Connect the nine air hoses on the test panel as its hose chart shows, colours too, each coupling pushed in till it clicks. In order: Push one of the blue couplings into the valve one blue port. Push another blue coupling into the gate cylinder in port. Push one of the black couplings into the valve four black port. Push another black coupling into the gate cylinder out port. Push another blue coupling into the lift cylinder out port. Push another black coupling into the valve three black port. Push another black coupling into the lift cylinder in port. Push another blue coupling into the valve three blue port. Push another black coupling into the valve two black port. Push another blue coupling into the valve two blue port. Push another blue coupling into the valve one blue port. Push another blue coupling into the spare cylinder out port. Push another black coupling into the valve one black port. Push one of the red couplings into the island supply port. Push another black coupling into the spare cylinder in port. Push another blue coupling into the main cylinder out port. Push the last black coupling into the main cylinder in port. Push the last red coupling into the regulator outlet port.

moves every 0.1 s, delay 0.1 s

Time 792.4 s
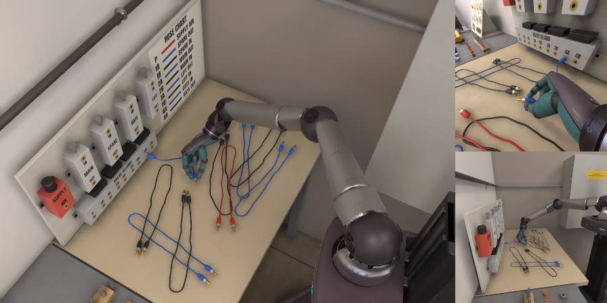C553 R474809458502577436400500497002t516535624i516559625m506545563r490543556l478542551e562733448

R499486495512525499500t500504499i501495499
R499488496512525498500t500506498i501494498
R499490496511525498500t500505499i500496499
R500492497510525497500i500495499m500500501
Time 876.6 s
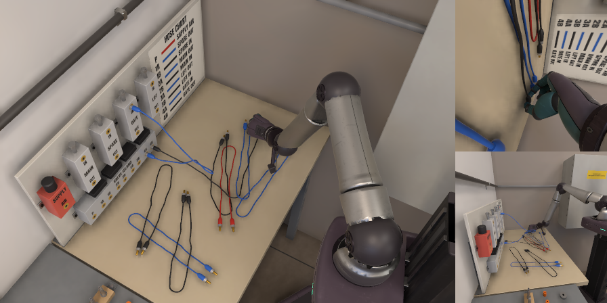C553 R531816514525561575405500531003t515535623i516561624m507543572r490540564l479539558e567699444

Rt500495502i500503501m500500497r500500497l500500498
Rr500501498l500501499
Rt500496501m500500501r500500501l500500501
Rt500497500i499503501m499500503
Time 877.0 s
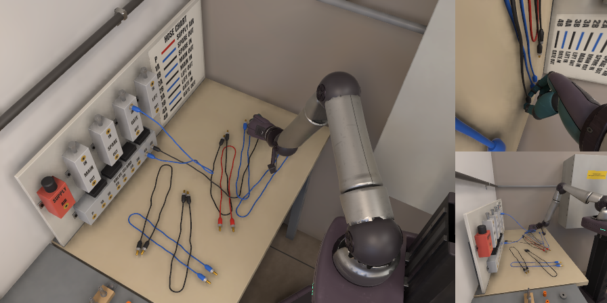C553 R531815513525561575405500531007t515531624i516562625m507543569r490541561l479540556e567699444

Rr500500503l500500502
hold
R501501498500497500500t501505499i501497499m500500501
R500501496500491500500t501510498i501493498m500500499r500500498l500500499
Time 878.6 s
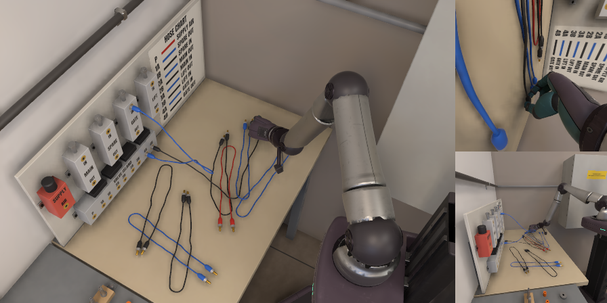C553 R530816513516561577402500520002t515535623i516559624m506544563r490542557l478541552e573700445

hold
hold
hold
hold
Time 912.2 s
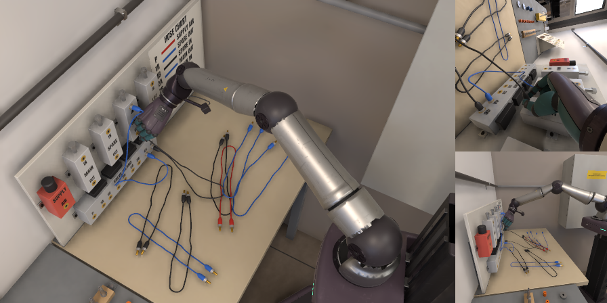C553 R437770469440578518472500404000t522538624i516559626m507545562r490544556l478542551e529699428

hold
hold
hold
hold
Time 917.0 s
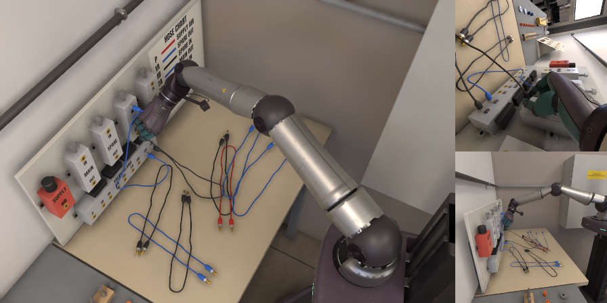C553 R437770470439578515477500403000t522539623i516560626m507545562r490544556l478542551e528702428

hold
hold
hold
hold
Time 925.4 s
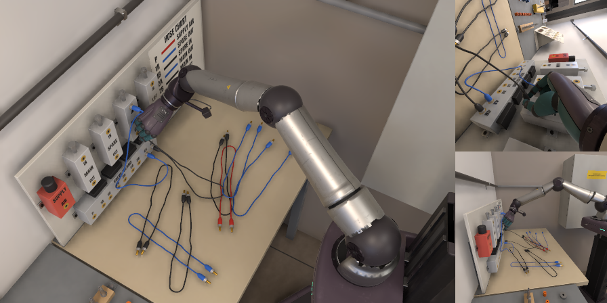C553 R437770469440577522465499406000t521538624i516559626m507545562r490544556l478542551e532693427

hold
hold
Rt498516494i502483494
hold
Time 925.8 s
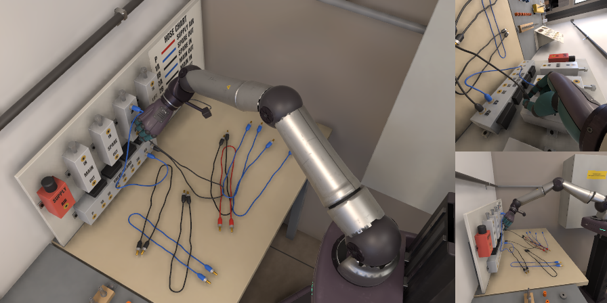C553 R437770469440577522465499406000t521538624i516559626m507545562r490544556l478542551e532693427

hold
hold
hold
hold
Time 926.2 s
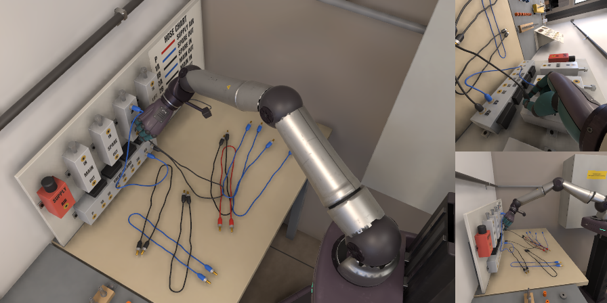C553 R437770469440577522465499406000t521538623i515560626m507545562r490544556l478542551e532693427

hold
hold
hold
hold
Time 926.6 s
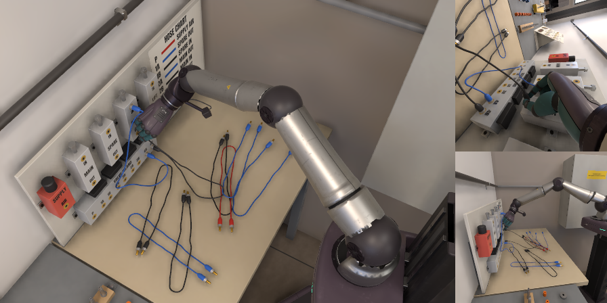C553 R437770469440577522465499406000t521538623i515560626m507545562r490544556l478542551e532693427

hold
hold
hold
hold
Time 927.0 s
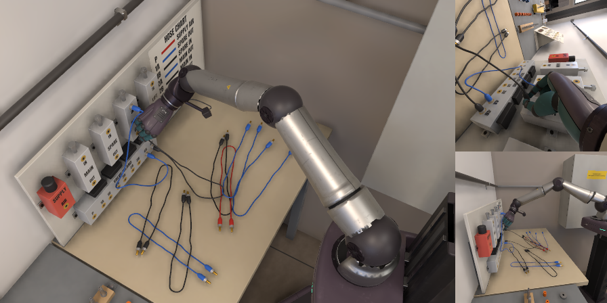C553 R437770469440577522465499406000t521538623i515560626m507545562r490544556l478542551e532693427

hold
hold
hold
hold
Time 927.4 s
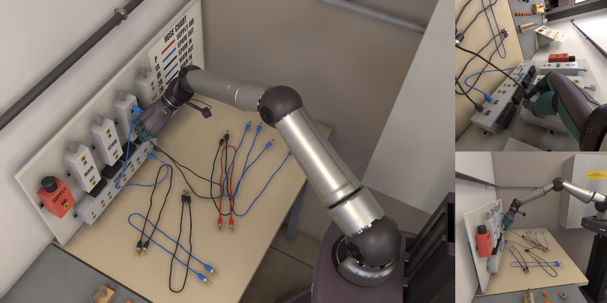C553 R437770469440577522465499406000t521538623i515560626m507545562r490544556l478542551e532693427

hold
hold
hold
hold
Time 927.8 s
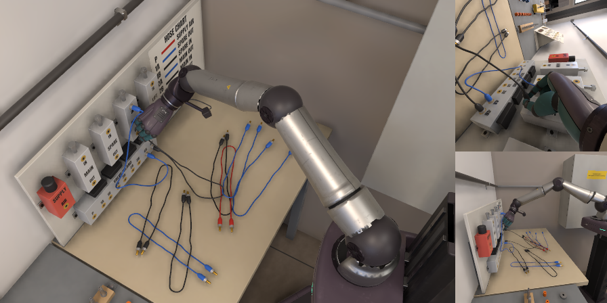C553 R437770469440577522465499406000t521538623i515560626m507545562r490544556l478542551e532693427

hold
Rt499515494
hold
hold
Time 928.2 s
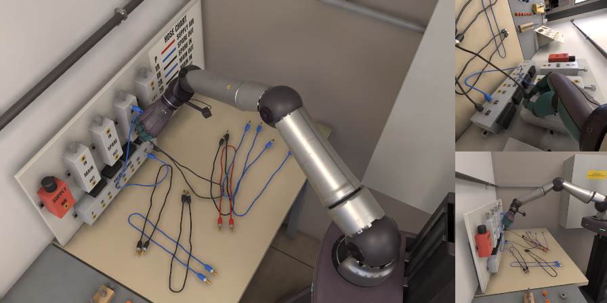C553 R437770469440577522465499406000t521538623i515560626m507545562r490544556l478542551e532693427

hold
hold
hold
hold
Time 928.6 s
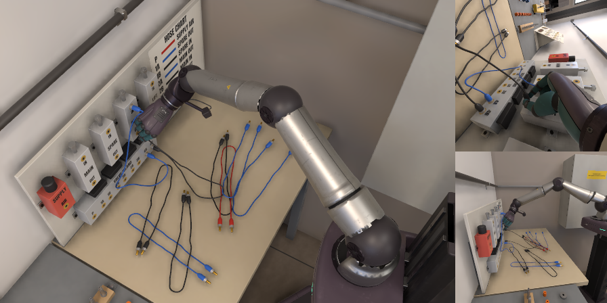C553 R437770469440577522465499406000t521539623i515560626m507545562r490544556l478542551e532693427

hold
hold
hold
hold
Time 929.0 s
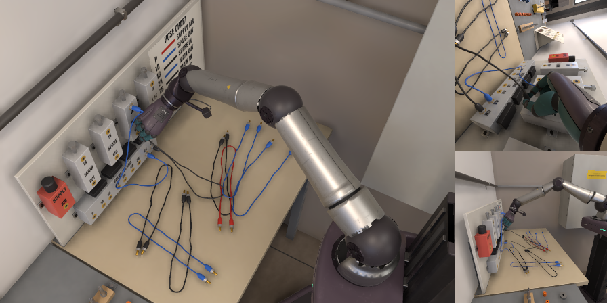C553 R437770469440577522465499406000t521539623i515560626m507545562r490544556l478542551e532693427

R499497500501502500500
R499496500t500514495i503484494
R499495500501503501500t499513496i502485495
R499495500500503501500t499512496
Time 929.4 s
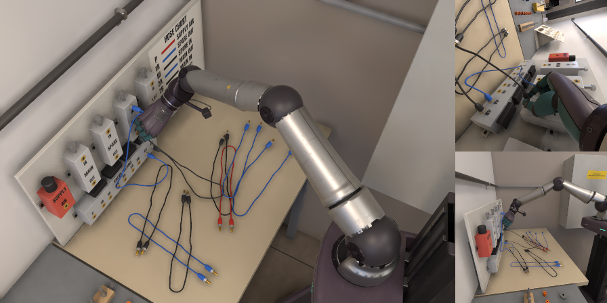C553 R437770469441577523464500407000t522539623i516560626m507545562r490544556l478542551e532693427

hold
R499495500i502486496
hold
hold
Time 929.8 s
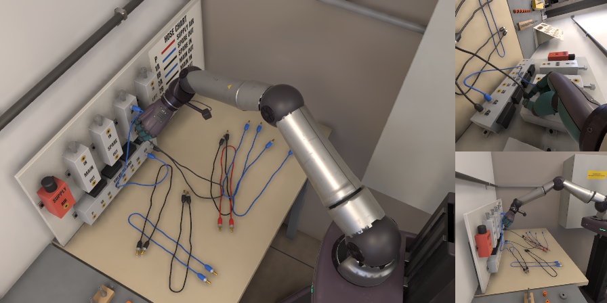C553 R437770469441577524462499408000t522539624i515560626m507545562r490544556l478542551e532692427

hold
hold
R500497501502500503500t499513495i503484494
R501498501503499505500t499515494i503481493
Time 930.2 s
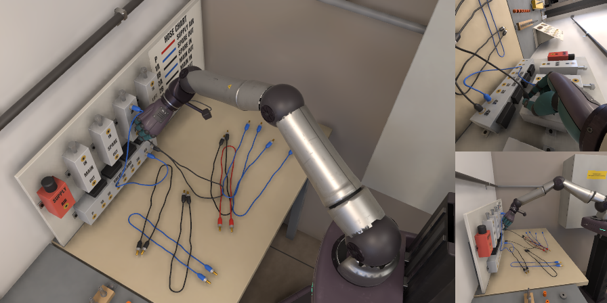C553 R437770469441577524461499408000t522539624i515560626m507545562r490544556l478542551e532692427

R502498501504498508500
R502499501504497508500t498516494
R501499502503497507500
R500500502502497504500
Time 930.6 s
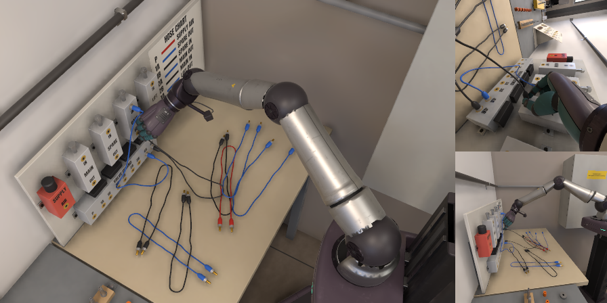C553 R437769469435572525464500407000t523540623i515560626m507545562r490544556l478542551e534691428

R498500503501497502500
R497500503500497501500
R497500504
R496499504
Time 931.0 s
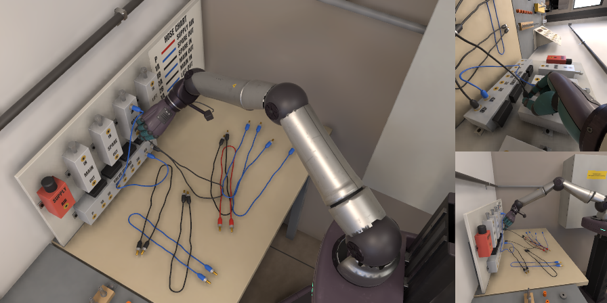C553 R437769469432570523467499406000t524541623i515560626m507545562r490544556l478542551e535693429

Rt495513494i503481492
hold
hold
R498500502
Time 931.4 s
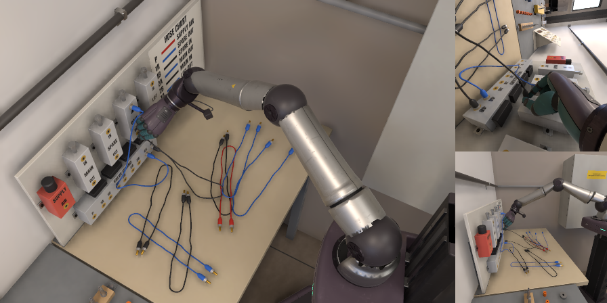C553 R437769470432570522468499405000t525542622i515560626m507545562r490544556l478542551e534694429

Rt494512496
hold
hold
hold
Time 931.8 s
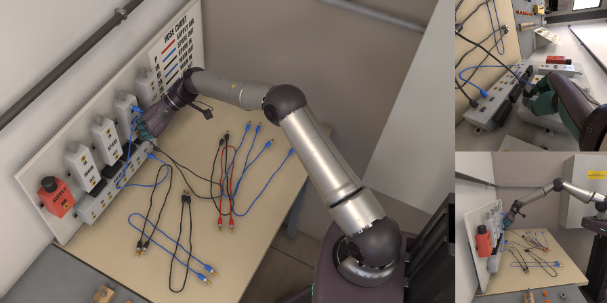C553 R437769470432570522468499405000t525542623i515560625m507545562r490544556l478542551e534694429

hold
Rt493512495i504480493
hold
hold
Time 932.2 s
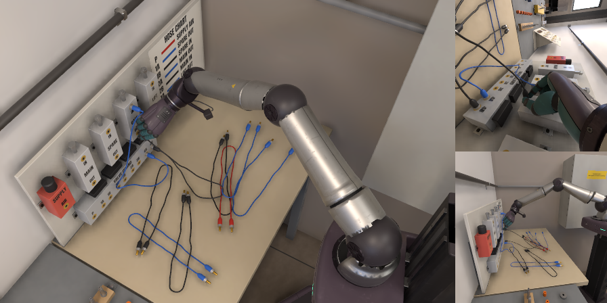C553 R437769470432570522468499405000t525542623i516560626m507545562r490544556l478542551e534694429

hold
hold
hold
hold
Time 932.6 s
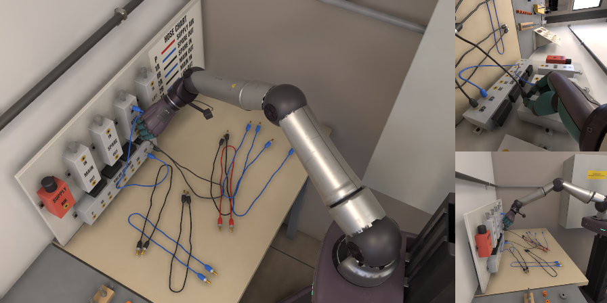C553 R436769470432570523468499405000t520544622i519554624m507545562r490544556l478542551e534694429

hold
Rt498510496
Rt496497502i498499501m500499512r500497510l501497509
hold
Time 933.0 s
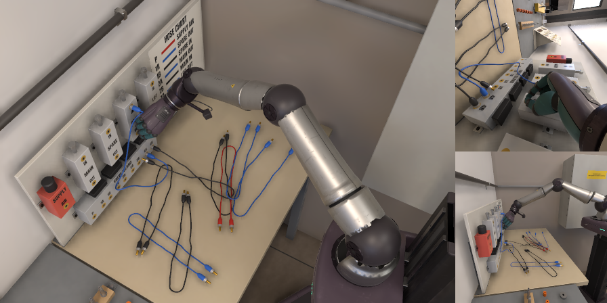C553 R436769471432569523467499405000t519544622i519554624m507545563r490543556l478542551e534694429

Rt497498502i499498501
Rt498502501i500496500
Rt500504499i501493498
Rt500505499i501493498m500500497r500500497l501500497
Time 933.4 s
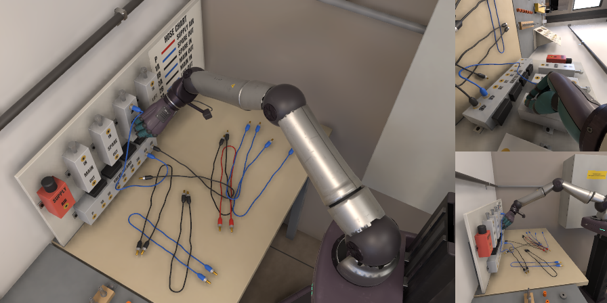C553 R436769471432569523467499405000t516541625i517553626m507544574r490541565l479539560e534694429

hold
Rm500500497r500500497
Ri501494498m500500497r500501498l500501498
hold
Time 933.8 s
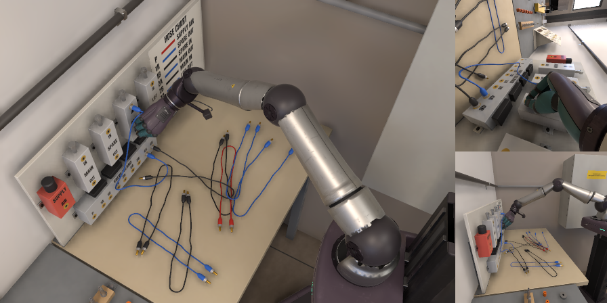C553 R436769471432569523467499405000t516541625i517552626m507544571r490541562l479539557e534694429

hold
Rt500505498
Rt500504498
hold
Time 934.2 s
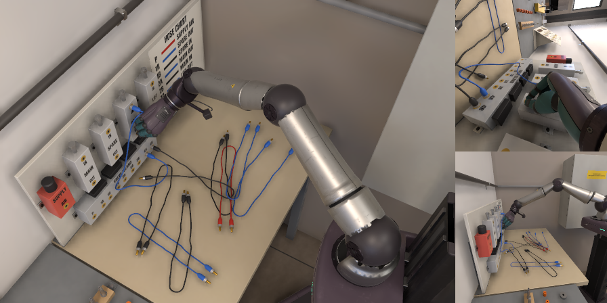C553 R436769471432569523467499405000t516541625i517552626m507544569r490541561l479540556e534694429

Ri501495498m500500499r500500499l500500499
hold
hold
hold
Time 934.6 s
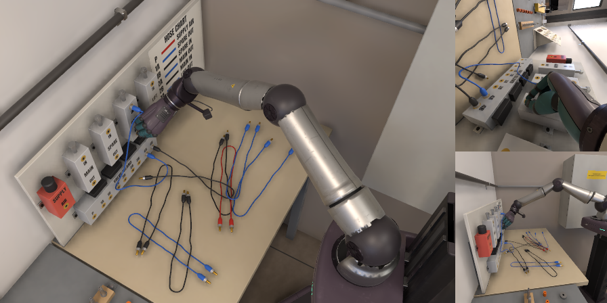C553 R436769471432569523467499405000t516541624i517552626m507544568r490541560l479540555e534694429

hold
hold
Rt499503499i500496499
hold
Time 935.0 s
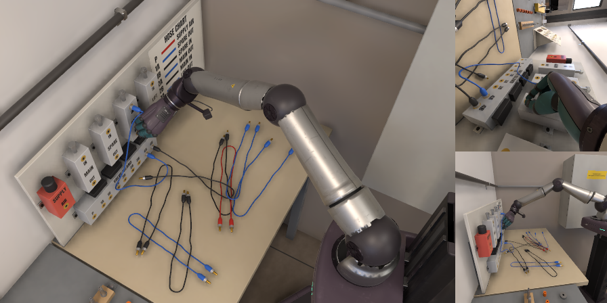C553 R436769471432569523467499405000t516541624i517552626m507544568r490541560l479540555e534694429

hold
Rt500503498
hold
hold
